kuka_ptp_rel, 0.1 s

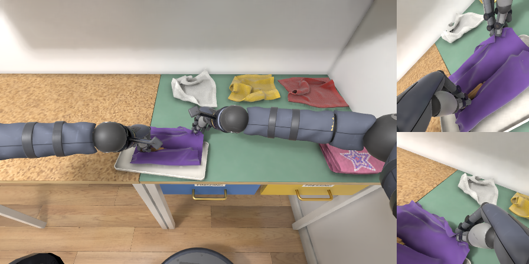R joints 75 24 -99 97 -144 45 -86, 555 52 864, -3 41 -91, 99 16 3, 0, tips 14 44 125, 22 54 127, 4 53 127, -13 47 122, -27 49 109. L joints 75 60 -103 124 31 -63 79, 466 213 848, -3 1 -100, -100 6 3, 0, tips 13 -49 124, 22 -48 125, 4 -49 126, -12 -47 122, -28 -49 109. Torso joints 696. Base. Head 5 52. Camera 125 7 1400, 61 5 -79, 9 -100 0

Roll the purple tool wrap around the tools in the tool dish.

L: PTP_REL {A1 0.07, A2 0.03, A3 0.07, A4 0.13, A5 0.10, A6 -0.13, A7 -0.03}
